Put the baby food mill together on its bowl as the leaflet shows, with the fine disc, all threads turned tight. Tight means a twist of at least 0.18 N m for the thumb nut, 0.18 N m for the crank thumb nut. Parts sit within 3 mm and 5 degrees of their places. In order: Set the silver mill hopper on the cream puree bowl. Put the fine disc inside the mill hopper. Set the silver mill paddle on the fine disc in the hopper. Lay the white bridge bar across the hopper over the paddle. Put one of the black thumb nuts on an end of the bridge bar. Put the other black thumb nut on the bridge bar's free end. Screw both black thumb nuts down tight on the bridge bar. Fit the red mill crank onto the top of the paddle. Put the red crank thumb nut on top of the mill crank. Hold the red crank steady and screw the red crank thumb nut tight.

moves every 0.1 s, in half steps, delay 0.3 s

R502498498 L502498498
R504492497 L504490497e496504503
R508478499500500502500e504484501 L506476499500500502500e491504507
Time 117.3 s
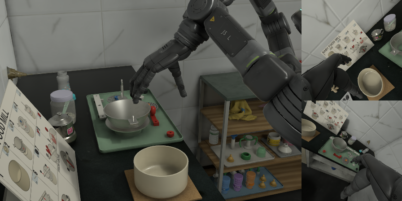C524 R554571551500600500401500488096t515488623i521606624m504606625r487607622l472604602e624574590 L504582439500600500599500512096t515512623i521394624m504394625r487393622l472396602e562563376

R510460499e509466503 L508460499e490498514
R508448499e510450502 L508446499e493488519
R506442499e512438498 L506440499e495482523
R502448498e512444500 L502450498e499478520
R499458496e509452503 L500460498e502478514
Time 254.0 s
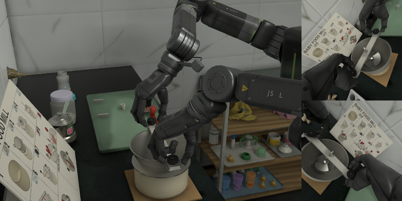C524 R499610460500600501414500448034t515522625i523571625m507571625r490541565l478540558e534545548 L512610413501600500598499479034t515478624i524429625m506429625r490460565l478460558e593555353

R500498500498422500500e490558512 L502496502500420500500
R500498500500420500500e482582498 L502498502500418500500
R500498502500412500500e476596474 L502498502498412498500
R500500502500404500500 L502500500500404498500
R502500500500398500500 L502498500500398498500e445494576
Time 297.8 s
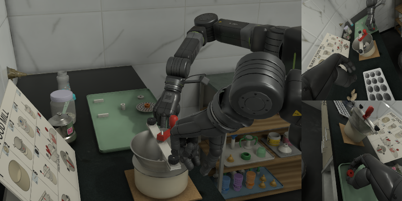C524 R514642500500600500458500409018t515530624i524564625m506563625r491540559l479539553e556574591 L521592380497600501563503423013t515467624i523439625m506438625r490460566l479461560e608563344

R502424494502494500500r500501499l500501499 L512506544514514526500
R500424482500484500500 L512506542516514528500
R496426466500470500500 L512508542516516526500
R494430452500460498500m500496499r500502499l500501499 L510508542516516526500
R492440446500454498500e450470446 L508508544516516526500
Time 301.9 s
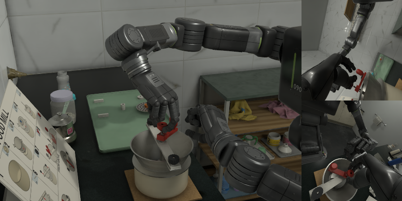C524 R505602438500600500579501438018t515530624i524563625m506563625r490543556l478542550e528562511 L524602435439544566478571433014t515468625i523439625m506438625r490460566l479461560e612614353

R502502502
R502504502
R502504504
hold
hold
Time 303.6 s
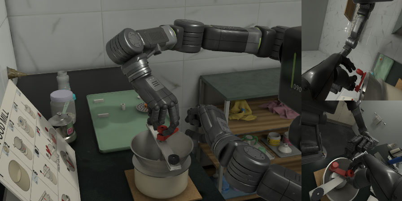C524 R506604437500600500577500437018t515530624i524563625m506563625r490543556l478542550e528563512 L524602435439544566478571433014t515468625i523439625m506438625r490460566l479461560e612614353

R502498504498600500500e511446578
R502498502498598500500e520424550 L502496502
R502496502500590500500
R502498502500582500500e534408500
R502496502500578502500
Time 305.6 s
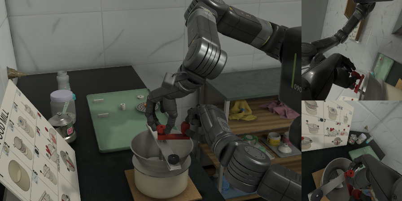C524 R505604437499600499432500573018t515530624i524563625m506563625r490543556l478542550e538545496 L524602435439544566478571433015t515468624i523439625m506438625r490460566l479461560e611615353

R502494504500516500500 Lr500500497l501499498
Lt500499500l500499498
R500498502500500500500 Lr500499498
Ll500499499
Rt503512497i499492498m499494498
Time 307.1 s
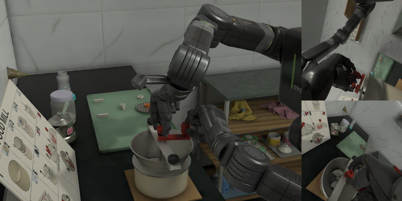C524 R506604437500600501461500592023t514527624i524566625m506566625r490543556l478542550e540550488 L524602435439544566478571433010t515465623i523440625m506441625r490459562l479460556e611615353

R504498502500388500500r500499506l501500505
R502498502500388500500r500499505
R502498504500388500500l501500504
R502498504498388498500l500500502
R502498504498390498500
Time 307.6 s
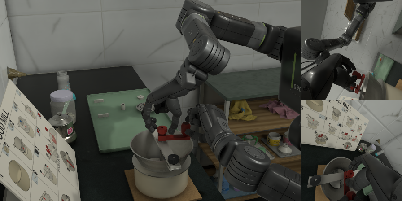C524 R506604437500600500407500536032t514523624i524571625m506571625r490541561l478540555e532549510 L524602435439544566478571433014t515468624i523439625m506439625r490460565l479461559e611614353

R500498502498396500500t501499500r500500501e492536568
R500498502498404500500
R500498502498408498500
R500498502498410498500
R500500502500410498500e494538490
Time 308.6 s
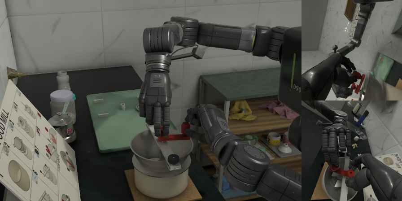C524 R506604438500600501492501400034t515522624i524571625m506571625r490540566l479539559e526566535 L524602435439544566478571433014t515468624i523439625m506439625r490460565l479461559e612614353

R502498500500418500500
R502498504500440500500
R502496504500458500500
R502498504500476502500
hold
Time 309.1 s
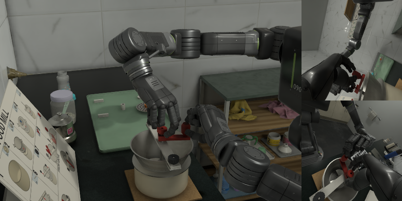C524 R506604437500600500575500434034t515522624i524571625m506571625r490540566l479539559e527570513 L524602435439544566478571433014t515468624i523439625m506439625r490460565l479461559e612614353

hold
hold
hold
hold
R500498502502502500500t500506500i499495500m500495500
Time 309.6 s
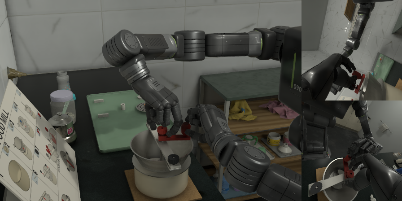C524 R506604437500600500587500451034t515522624i524571625m506571625r490540566l479539559e529569505 L524602435439544566478571433014t515468624i523439625m506439625r490460565l479461559e612614353

R500498500502504500500t500510500
Rt500505500i500495500m500495500
Rt500504500i500495500m500495500
Rt500499500i500498500m500498500
Rt500505498m500499499r500500499
Rt501510497i499498498m500498498r500500497l500500497
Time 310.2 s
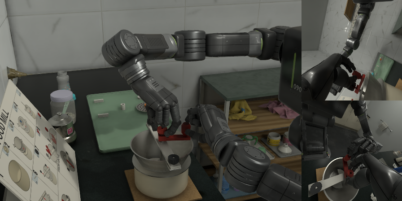C524 R505604437500600501586500449023t515528624i523566625m506567625r490540566l479539559e529569505 L524602435439544566478571433014t515468624i523439625m506439625r490460565l479461559e612614353

R502498504500504500500t501512497i499496498m500496498e498492506
R502498504498528500500i499495498r500500497l501500497
R502496504498556500500r500500497l501501498
R502496504500582500500t501510497i499494499m500495498r500500497l501501498
R502496502500600500500r500500497l500500498e489498602 Lt501500500
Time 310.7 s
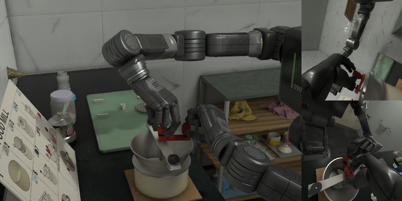C524 R505604437500600501586500449019t515530624i523565625m506564625r490540564l479539558e529569505 L524602435439544566478571433014t515468624i523439625m506439625r490460565l479461559e612614353

R502496502498604500500t501511497r500500497l500500498
R502496502498600500500l500500498e505460580
R502496502498594500500t502511497r499501498l500501498
R502496502498590500500
R502498500498588500500e512440512 Lt500499500
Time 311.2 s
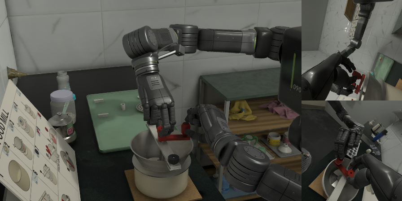C524 R505604437500600501528501404018t515531624i523564625m506564624r491540559l479540554e526569529 L524602435439544566478571433014t515468624i523439625m506439625r490460565l479461559e612615353

R502498500498586500500r500501499l500501499
R504498502500586500500e504472478
R502498502500592500500e500490462
R500496500500604500500r500501499
R502496500500610500500
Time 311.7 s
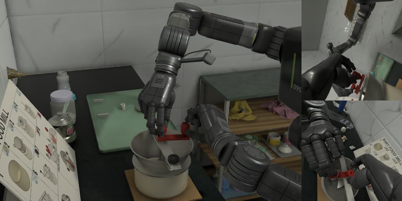C524 R505604437500600500449500414018t515531624i523564625m506564624r490541557l478541552e529554537 L524602435439544566478571433014t515468624i523439625m506439625r490460565l479461559e612615353

R502496500500612500500
R502498502502614500500e519480398
R502498502502614500500e527482392
R502496502502612500500
R502498504502612498500 Lt501500500
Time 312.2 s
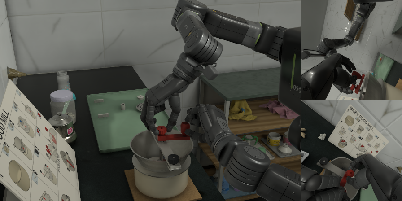C524 R506604437500600499402500479018t515531624i523564625m506564624r490542556l478542551e530549520 L524602435439544566478571433014t515467624i523439625m506439625r490460565l479461559e611615353

R504498504502602498500
R504498504500584498500e524524430
R504498504500562500500e526504446 L502498504
R504498504500542500500e524492458
R504496502500524500500
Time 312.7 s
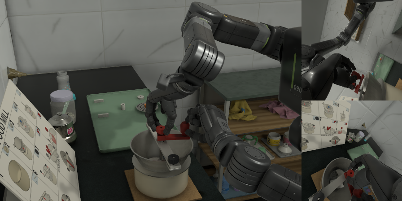C524 R505604437500600499430500571018t515531624i523564625m506564624r490542556l478542551e536551495 L524602435439544566478571433014t515467624i523439625m506439625r490460565l479461559e611615353

R502496502500510500500 Lt499500500
hold
hold
hold
R502498502500502498500t502506498i500497499m500497499
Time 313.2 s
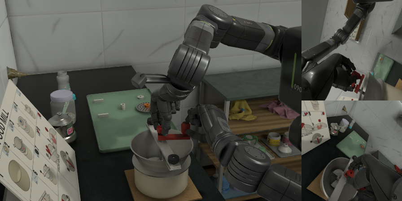C524 R506604437499600500467500594018t515531624i523564625m506564624r490542556l478542551e540551487 L524602435439544566478571433014t516467624i523439625m506439625r490460565l479461559e612614353

R502498502500504498500t499500500i500499500m500499500e508496492 Lt499501500
Rt500499500i500501500m500501500
R504496504500496502500t500498500i500502500m500502500
R504498504500472500500t500498500i500503500m500502500e484506522
R502498504500446500500t500498500i500503500m500503500e472508544 Lt500499500
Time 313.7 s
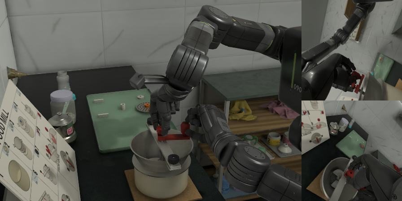C524 R505604437500600500468500595019t515530624i524565625m506565625r490542556l478542551e541551486 L524602435439544566478571433014t515468624i523439625m506439625r490460565l479461559e612614353

R500498504498418500500t500495500i500504500m500504500r500500503l500498502
R500496502498398500500r500499504l501497503e467490582
R502498504500388500500i500502500m500502500r500497505l500498505
R502498502500388500500t501498500i500501500r500499505
R502498502500388500500m500501500r500500504l500500503
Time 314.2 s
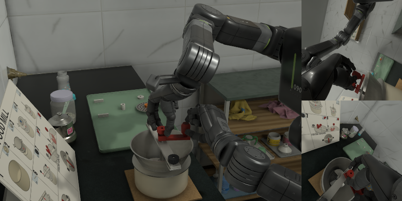C524 R505604437500600500437500577027t514526624i524569625m506569625r490542557l478541552e536550495 L524602435439544566478571433014t515468624i523439625m506439625r490460565l479461559e611614353

R502498502500388500500r500501503
R502498504498390498500r500500502l501500502
R502498504498390498500r500500502
R500498502498396500500l500500502e492536570
R500498502498402500500
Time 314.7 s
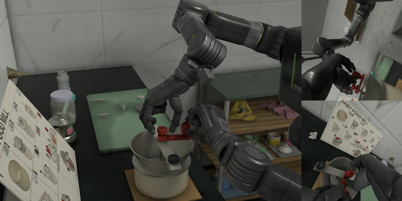C524 R506604437500600501401500486033t515523624i524571625m506571625r490541564l478539557e529551520 L524602435439544566478571433014t515468624i523439625m506439625r490460565l479461559e612615353

R500498502498408498500l500500501
R500498502498410498500
R500500502500410498500e494538490
R500500502500410500500
R500498500498410500500e494530452
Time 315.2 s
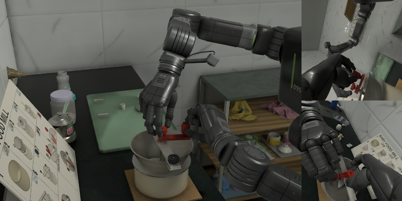C524 R506604437500600501446500416033t515523624i524571625m506571625r490541566l478539559e527560537 L524602435439544566478571433014t515468624i523439625m506439625r490460565l479461559e612615353

R502498500500404500500
R502498500500396500500
R502500502500400500500
R502498502500418500500
R504498502500440500500
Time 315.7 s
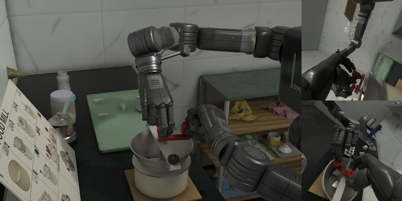C524 R505604437500600501534501406033t515522624i524571625m506571625r490541566l479539560e526569528 L524602435439544566478571433014t515468624i523439625m506439625r490460565l479461559e612615353

R504498504500460500500
R502498504502476502500
R500496504502490502500
Re504492494
hold
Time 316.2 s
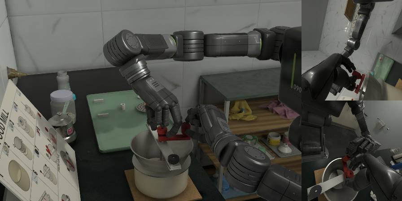C524 R506604437501600499585499447033t515522624i524571625m506571625r490541566l479539560e528570506 L524602435439544566478571433014t515468624i523439625m506439625r490460565l479461559e612615353

hold
hold
hold
R502500502500502500500t500502500i500497500m500498500
R502500504500504500500t500508500i500491500m500492500
R500498504t500501500i500499500m500500501
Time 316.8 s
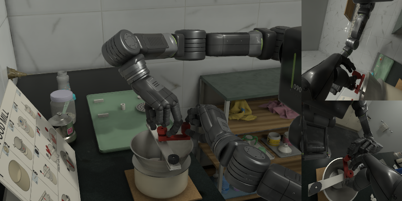C524 R506604437500600500587500451033t515522624i524571625m506571625r490541566l479539560e529568504 L524602435439544566478571433014t515468624i523439625m506439625r490460565l479461559e612614353

Rt500506499i500498499m500498499r500500499l500500499
Rt500502500i500496500m500497500r500499500l501500500
Ri500496500
Rt500497501i500496501m500496501r500500501
R502498504500504500500t500501500i500499500m500500499
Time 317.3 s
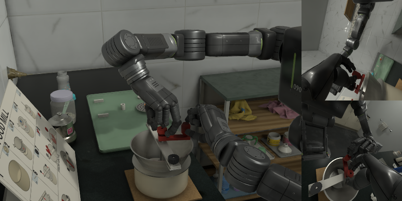C524 R505604437500600500586500449024t515528624i524566625m506567625r490540566l478539559e529569505 L524602435439544566478571433014t515468624i523439625m506439625r490460565l479461559e612614353

R502498504500528500500t501507498i499498499m500499499r500501498l500500499
R502498504500556500500t501513497i499496498m500496498r500500497l500500497e482508572
R500498504498582500500t501513497i499495498r500500497
R502498504498600502500i499494498m500494498r500500497l501500497e489498612
R504498502498604500500t502511497i499493498r500500497
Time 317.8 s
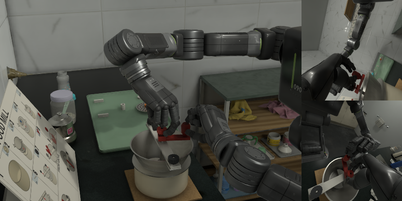C524 R505604437500600501578501438020t515529624i524563625m506564625r490540565l479539559e528569508 L524602435439544566478571433014t515468624i523439625m506439625r490460565l479461559e612614353

R504496500498600500500r500500497l501501498e505460578 Lt501500500
R502498500498596500500r500500497l500500498
R502498502498590500500
R502498502498586500500t503512497i499494499r500501497l500500498e512440512
R502498502500586500500
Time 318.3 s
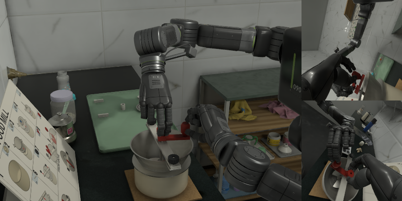C524 R505604437500600501502501400018t514530624i524562625m506564625r491540561l480540555e526566533 L524602435439544566478571433014t515468624i523439625m506439625r490460565l479461559e612615353

R502498502500586500500e504472478
R502498500500592500500r499501499l500501499e498496462
R502498500498604500500
R502498500500612500500
R502498502500612500500r500501499l500501499e513474402
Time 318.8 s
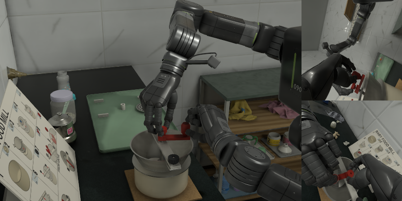C524 R506604438500600501437500423018t515530624i524563626m506564625r491541558l479540552e529553535 L524602435439544566478571433014t515468624i523439625m506439625r490460565l479461559e612615353

R502498502502614500500e521474396
R502498502502614500500e527482390
R502498502502614500500
R504498502500614498500
R504498504500602498500
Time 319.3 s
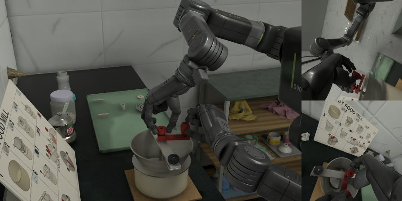C524 R505604437500600499402500520018t515530624i524563626m506564625r490542556l478541551e531548515 L524602435439544566478571433014t515468624i523439625m506439625r490460565l479461559e612614353

R504498504502582498500e528518430 Lt499500500
R504498502502560498500e530500446
R504498502500542500500t503510497r500501499e524494458
R504498504500526500500t503507498i499495498m499496498
Rm499496499
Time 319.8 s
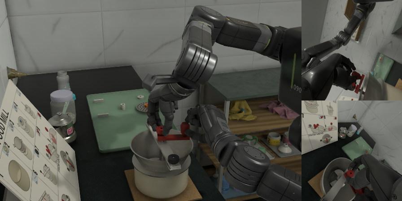C524 R505604437500600500453500588018t515530624i524563626m507564625r490542556l478541551e537552492 L524602435439544566478571433014t515468624i523439625m506439625r490460565l479461559e611615353

R502498502t502508498
hold
hold
hold
hold
